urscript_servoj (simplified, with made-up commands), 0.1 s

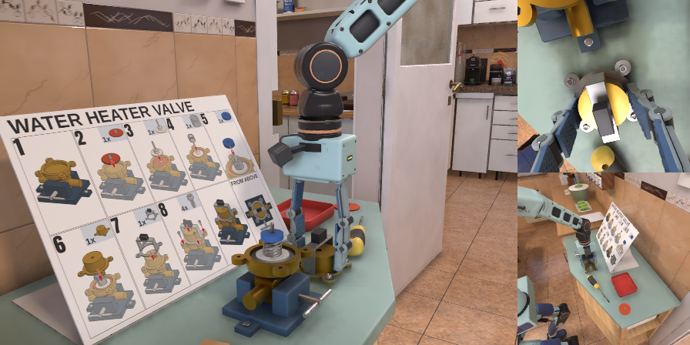R joints 20 27 40 114 -23 47 -50, 451 97 874, 0 0 -100, 99 -13 0, 59. Torso joints 285. Base. Camera 239 718 1157, 44 -87 -23, -90 -44 -3
servoj([0.3576, 0.4680, 0.7046, 1.9932, -0.4043, 0.8240, -0.8645])
rq_move(147)
set_torso([0.285])
set_base([0.000, 0.000, 0.0000])

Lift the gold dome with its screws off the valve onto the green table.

servoj([0.3567, 0.4685, 0.7038, 1.9935, -0.4052, 0.8225, -0.8636])
rq_move(123)
